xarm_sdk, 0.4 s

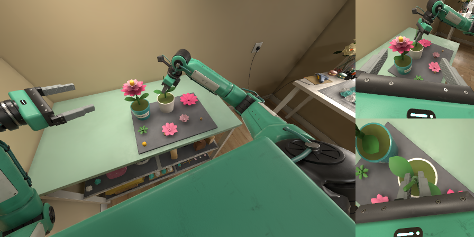R 655 -179 963, 31 34 -89, 72 -69 -1, 15. L 499 139 1149, 45 -84 -29, -89 -43 -14, 110. Camera 124 -30 1399, 56 -25 -79, -40 -92 0
right.set_servo_cartesian([655.2, -178.8, 963.1, -179.1, -27.6, 46.1])
right.set_gripper_position(116)
left.set_servo_cartesian([498.8, 139.3, 1149.2, -155.0, -71.3, -88.1])
left.set_gripper_position(850)

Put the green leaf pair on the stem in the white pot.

right.set_servo_cartesian([655.3, -178.4, 962.1, -179.1, -27.5, 46.0])
right.set_gripper_position(232)
left.set_servo_cartesian([499.2, 139.0, 1149.1, -154.8, -71.3, -88.2])
